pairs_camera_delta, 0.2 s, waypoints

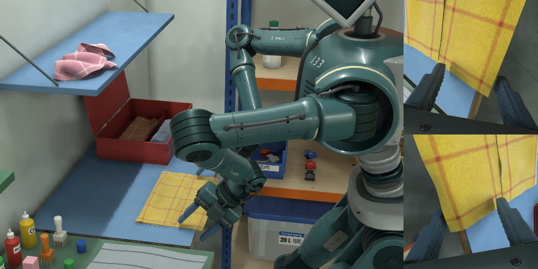R 22 128 1614, -63 65 43, -76 -64 -15, 61. L -20 230 1389, -63 64 43, 75 65 14, 61. Base. Camera 799, 0 -91 -42

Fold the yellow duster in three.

R: position x=+1 y=-6 z=-3 rotation rx=+0.0 ry=-0.1 rz=+0.1 grip=-8 | L: position x=+1 y=-6 z=-2 rotation rx=+0.0 ry=+0.0 rz=+0.0 grip=-8 | base forward=+0 left=+0 turn_left=+0.0
